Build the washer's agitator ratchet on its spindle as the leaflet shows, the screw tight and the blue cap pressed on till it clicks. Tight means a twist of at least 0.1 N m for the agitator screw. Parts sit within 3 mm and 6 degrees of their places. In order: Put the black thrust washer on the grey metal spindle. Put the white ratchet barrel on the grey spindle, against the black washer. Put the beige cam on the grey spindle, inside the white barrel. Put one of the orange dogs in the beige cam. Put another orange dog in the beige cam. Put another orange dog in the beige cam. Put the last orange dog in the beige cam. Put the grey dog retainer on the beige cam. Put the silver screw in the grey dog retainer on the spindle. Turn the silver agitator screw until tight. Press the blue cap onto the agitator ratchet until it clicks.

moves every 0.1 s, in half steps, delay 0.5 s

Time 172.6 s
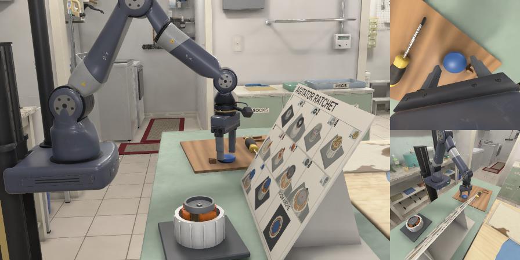C514 R522592540500600500452500412075e460476543

hold
hold
hold
hold
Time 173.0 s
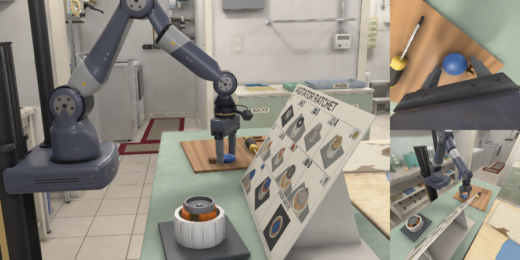C514 R522594540500600500452500412075e461476543

hold
hold
R500480500
R500456500
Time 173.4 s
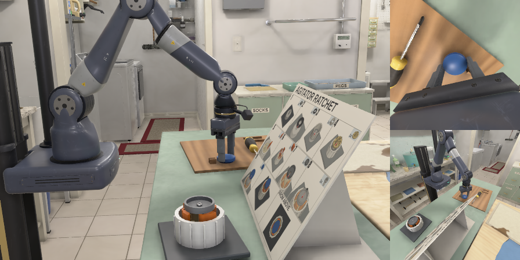C514 R522594540500600500452500412056e461476543

R498428501
R498406499
R497390490
R495390475500502500500
R488426437500506500500
R479468402500508500500
R476490384500510500500
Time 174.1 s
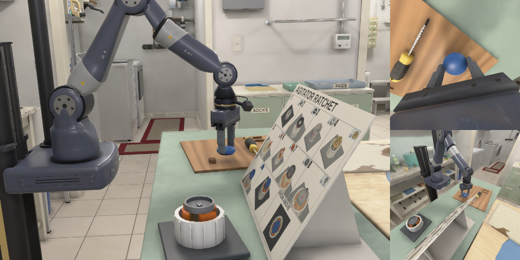C514 R522585540500600500452500412056e456473543

R476498378500510500500
R476502378498510501500
R474502378498510501500
R474502378498510501500
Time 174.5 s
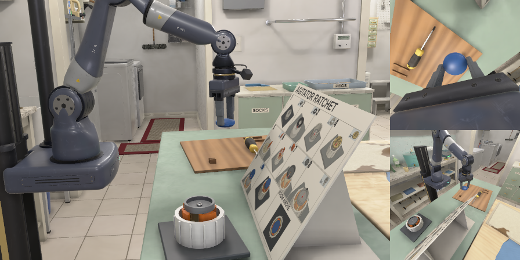C514 R520563533501600500450500414056e446467541

R476500378498510501500
R477502380500510500500
R475502382500510500500
R475502380498512501500
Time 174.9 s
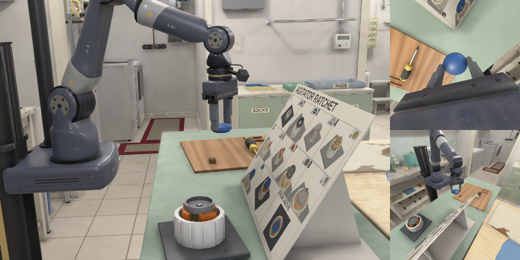C514 R516562507501600501443501418056e444467532

R475500380498512501500
R476500378498510501500
R475500382498510499500
R475502382498510499500
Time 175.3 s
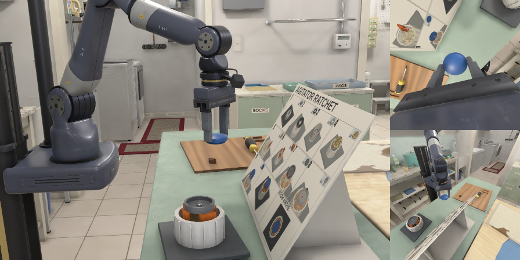C514 R511563481500600501437501422056e445470521

R476502384500510500500
R479514394500508500500
R483526413498506501500
R489536449498504501500
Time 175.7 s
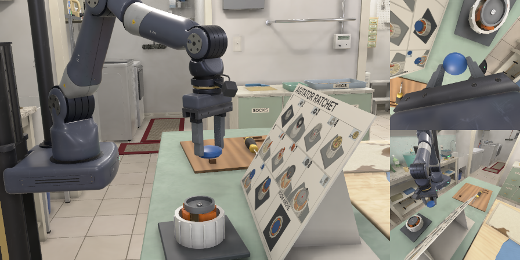C514 R505563454500600501431500428056e447477507

R495538485
R499524502
R499506504
hold
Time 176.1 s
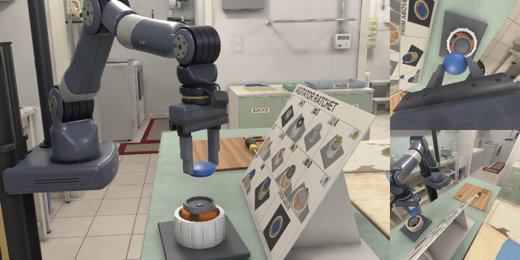C514 R501564428500600501426501433056e448488492

hold
hold
hold
R499498504
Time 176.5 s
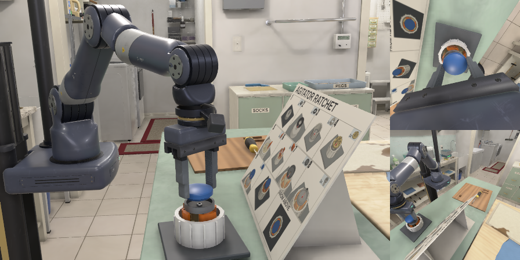C514 R499572422500600500425500434056e450494487

hold
hold
R499500502
hold
R499498502
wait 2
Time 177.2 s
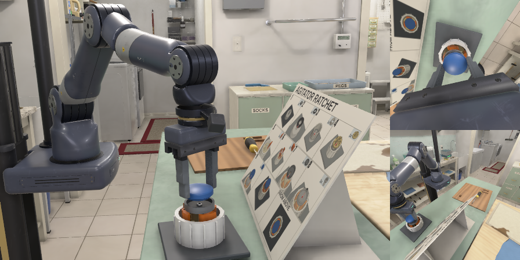C514 R499572422500600500425500434056e449494487

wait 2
R501506502
R501514504
R499514504
R499510502
R498510501
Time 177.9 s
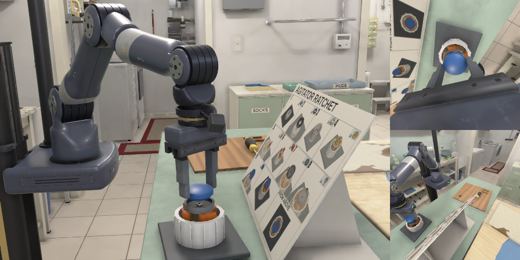C514 R499572422500600500425500434056e449494488

R498510501
R498510501
R498512501
R498516501
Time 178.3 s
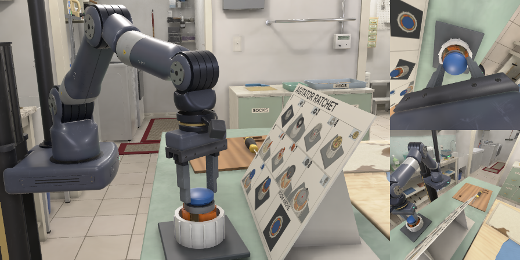C514 R499574422500600500425500434056e450494487

R498518501
R498518501
hold
hold
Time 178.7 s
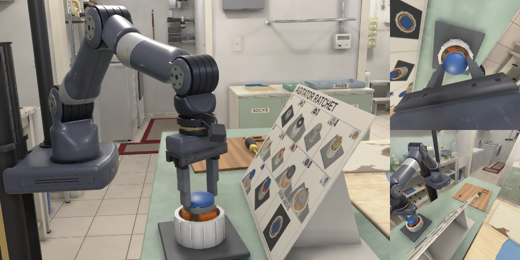C514 R500576422500600500425500434056e450495487

R498512501
R498506501
R496500501
R496496501
R496494501
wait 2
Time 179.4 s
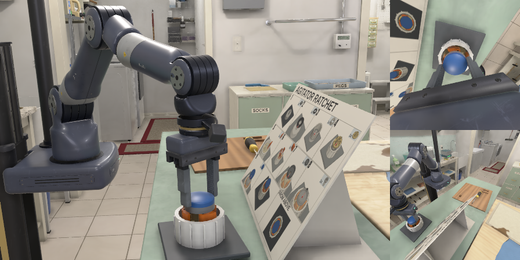C514 R500576422500600500425500434056e450495487

R499498502
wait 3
R498498501500500500516
hold
hold
R499498502
R499490502
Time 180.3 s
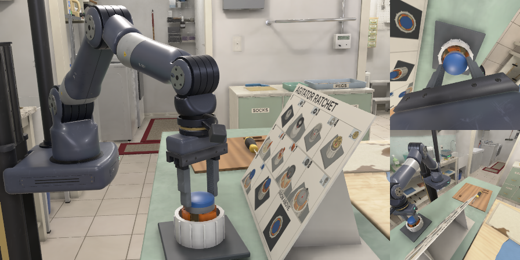C514 R500576422500600500425500434056e450495487

R498470501
R495444504
R488418514
R476408532
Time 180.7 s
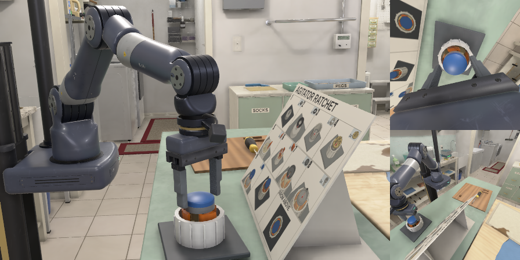C514 R500576422500600500425500434072e450495487

R460412554
R455432559
R462450549
R476472532
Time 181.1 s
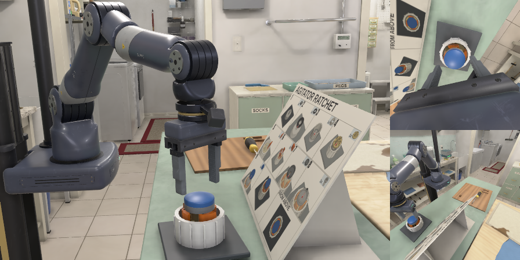C514 R499568423500600500425500434072e449493488

R490488515
hold
hold
R498500501
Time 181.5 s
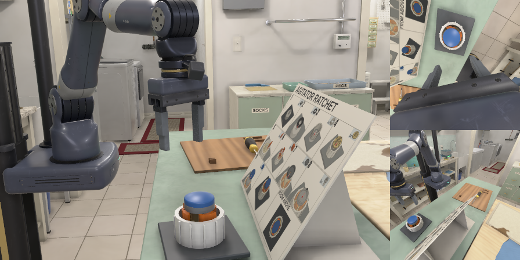C514 R491550434501600500425500434072e441479499

hold
hold
hold
hold
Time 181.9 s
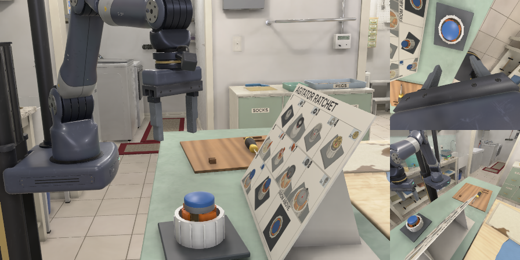C514 R489548436500600500425500434072e438475502

hold
hold
hold
hold
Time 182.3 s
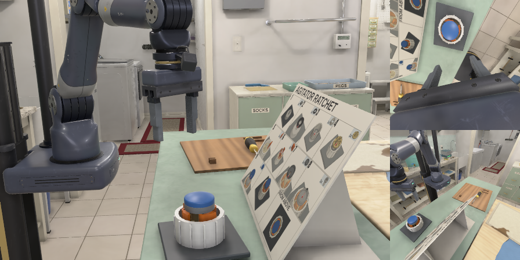C514 R489548436500600500425500434072e438475502

hold
hold
hold
hold
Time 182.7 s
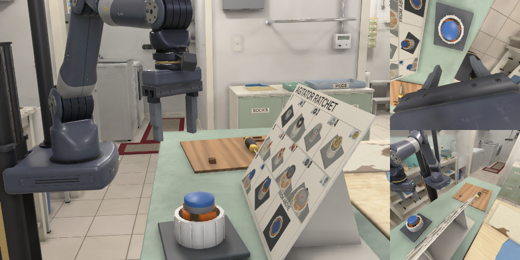C514 R489548436500600500425500434072e438475502

done
